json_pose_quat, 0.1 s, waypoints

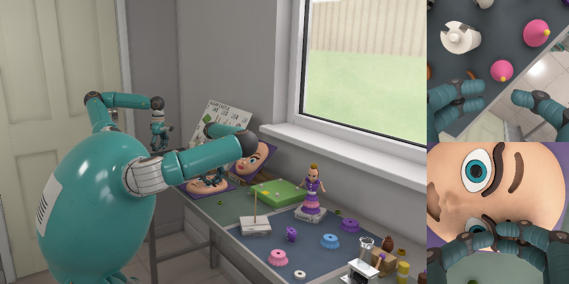R 443 14 31, 0 0 -100, 99 10 0, 2, tips 0 -13 130, 12 6 131, -12 6 132. L 357 393 88, -1 0 -100, -79 -61 1, 29, tips 0 24 130, 12 -22 131, -12 -22 131. Base. Camera -289 -1266 675, 48 83 -30, 86 -50 -1
{"right": {"position": [0.443, 0.014, 0.031], "rotation": [0.001, -0.671, -0.742, 0.001], "gripper": 0.002, "thumb": [0.000, -0.013, 0.130], "index": [0.012, 0.006, 0.131], "middle": [-0.012, 0.006, 0.132]}, "left": {"position": [0.357, 0.393, 0.088], "rotation": [0.003, 0.898, -0.440, -0.005], "gripper": 0.029, "thumb": [0.000, 0.024, 0.130], "index": [0.012, -0.022, 0.131], "middle": [-0.012, -0.022, 0.131]}, "base": [0.000, 0.000, 0.000]}

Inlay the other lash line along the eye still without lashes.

{"right": {"position": [0.444, 0.014, 0.031], "rotation": [0.001, -0.666, -0.746, 0.000], "gripper": 0.013, "thumb": [0.000, -0.018, 0.130], "index": [0.012, 0.014, 0.131], "middle": [-0.012, 0.014, 0.131]}, "left": {"position": [0.366, 0.408, 0.079], "rotation": [0.002, 0.959, -0.284, -0.006], "gripper": 0.030, "index": [0.012, -0.023, 0.131], "middle": [-0.012, -0.023, 0.131]}, "base": [0.000, 0.000, -0.001]}
